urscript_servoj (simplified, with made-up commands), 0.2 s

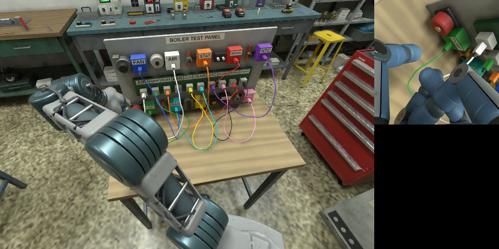R joints -78 11 24 81 50 46 85, 461 505 219, 59 0 -81, 35 -90 25, 6, tips 0 -39 157, -23 0 98, 0 -14 135, -1 0 151. Torso joints 589. Base. Head 9 50. Camera 16 175 697, 64 10 -76, 15 -99 0
servoj([-1.3557, 0.1993, 0.4186, 1.4217, 0.8788, 0.8013, 1.4803])
rq_move(245)
set_thumb([0.000, -0.039, 0.157])
set_index([-0.023, 0.000, 0.098])
set_middle([0.000, -0.014, 0.135])
set_ring([-0.001, 0.000, 0.151])
set_torso([0.589])
set_base([0.000, 0.000, 0.0000])
set_head([0.1550, 0.8642])

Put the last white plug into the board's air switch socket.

servoj([-1.4911, 0.2553, 0.3484, 1.5550, 0.8935, 0.7844, 1.5693])
rq_move(238)
set_middle([0.000, -0.010, 0.140])
set_ring([0.003, 0.000, 0.148])
set_base([0.000, 0.000, -0.0005])
set_head([0.1540, 0.8638])
